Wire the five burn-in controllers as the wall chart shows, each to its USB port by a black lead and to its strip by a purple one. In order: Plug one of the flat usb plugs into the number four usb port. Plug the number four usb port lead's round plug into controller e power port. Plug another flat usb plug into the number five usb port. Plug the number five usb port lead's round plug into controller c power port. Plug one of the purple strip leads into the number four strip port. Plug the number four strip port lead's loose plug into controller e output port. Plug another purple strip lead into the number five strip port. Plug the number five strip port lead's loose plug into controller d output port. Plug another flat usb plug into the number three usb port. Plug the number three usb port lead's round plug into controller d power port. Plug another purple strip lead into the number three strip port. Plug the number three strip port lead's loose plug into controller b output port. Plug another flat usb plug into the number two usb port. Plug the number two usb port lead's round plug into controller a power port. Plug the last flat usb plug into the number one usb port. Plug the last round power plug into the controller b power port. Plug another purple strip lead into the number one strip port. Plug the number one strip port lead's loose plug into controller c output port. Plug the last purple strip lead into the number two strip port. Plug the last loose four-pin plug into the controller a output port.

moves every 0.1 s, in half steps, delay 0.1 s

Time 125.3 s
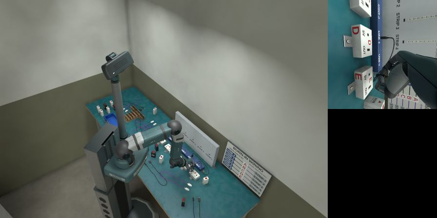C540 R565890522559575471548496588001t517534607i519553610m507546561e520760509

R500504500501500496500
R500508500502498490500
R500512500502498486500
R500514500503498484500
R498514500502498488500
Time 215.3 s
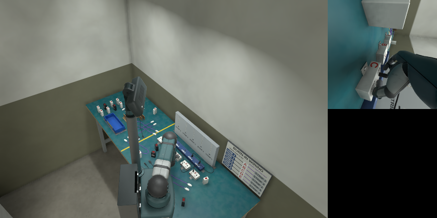C540 R532897568564561548445492583020t517523607i517572608m506544570e513778501

hold
hold
R496498497
R491492492500498500500m500500501
R484484487
R480482485500496500500
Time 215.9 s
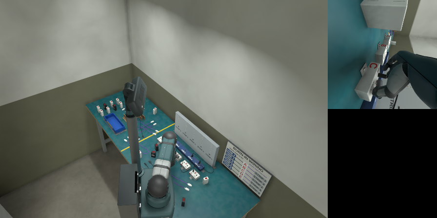C540 R531895567563561548445492583019t517523607i517570608m506544574e512776501

R480482485
R484484485500498500500
R487480490500498500500
R494476497
R498460500
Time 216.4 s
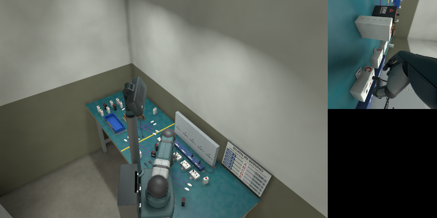C540 R527890564562561550443492582019t517523607i517570608m506544574e510770501

R502438500
R500418498
R502400498
R502392500
R502388500
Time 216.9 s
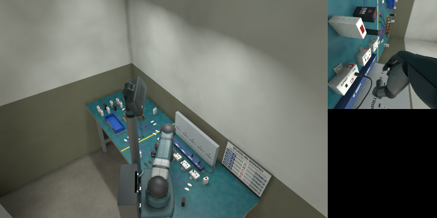C540 R526870564562561550443492581019t517523607i517570608m506544574e509749496

R502394500
R502406500
R502428500
R502452498
R502472500
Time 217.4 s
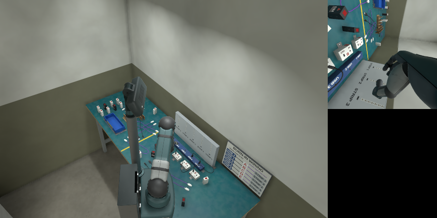C540 R526847564562561550443492581019t517523607i517570608m506544574e508730486

R502488500
hold
hold
hold
R502498500498500502500
R502494500493502505500
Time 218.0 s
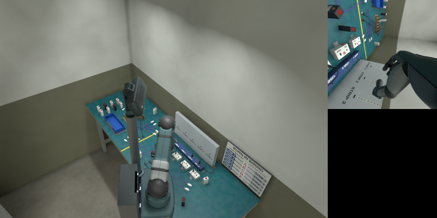C540 R527845564562561549443492582019t517523607i517570608m506544574e508729485

R504486501489504508500
R508480499482506509500
R510478500478508513500
R510474502475510516500
R512472504473512518500
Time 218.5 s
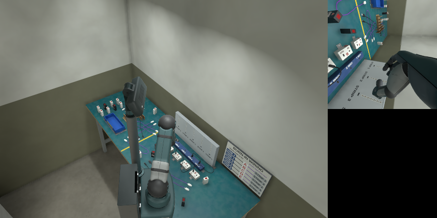C540 R528841564558572537447499585019t517523607i517570608m506544574e508722479

R512472502473512516500
R510474500475510514500
R508478499480510511500
R506486501487508508500
R504490503491504505500
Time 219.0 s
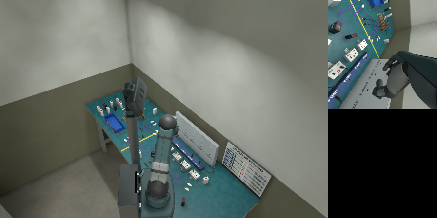C540 R531835563551585515455511589019t517523607i517570608m506544574e508718475

R502496500495502503500
hold
hold
R500500500
R502500500500500500500 B499500501
B491500501
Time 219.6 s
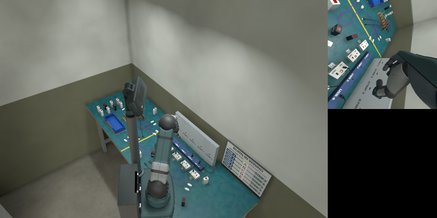C540 R531834563550586512456513589019t517523607i517570608m506544574e508718475

B476500501
B460500500
B450500500
B448500500
R502500498 B454500500
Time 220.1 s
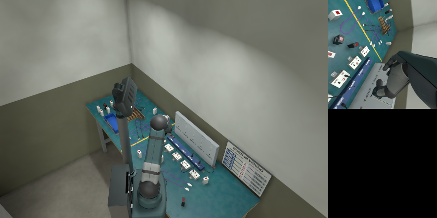C540 R513834562550586512456513589019t517523607i517570608m506544574e488718474

R504500499 B466500500
B483500500
hold
hold
hold
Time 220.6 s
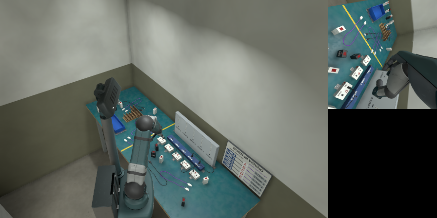C540 R502834561550586512456513589019t517523607i517570608m506544574e479718473

hold
hold
hold
hold
hold
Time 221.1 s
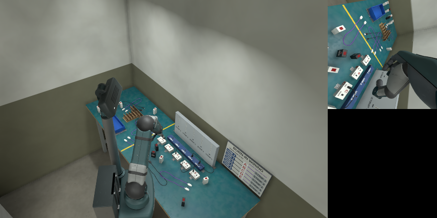C540 R502834561550586512456513589019t517523607i517570608m506544574e479718473

hold
hold
R505502497498498498500
R510502491494496497500
R517504485487492494500
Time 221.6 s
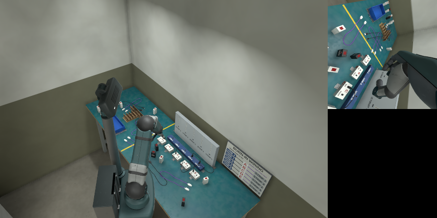C540 R502835561550586512455514588019t517523607i517570608m506544574e479718473

R526506480483488491500
R533510473480484489500
R536512467476480488500
R536512465474478488500
R538512464473478490500
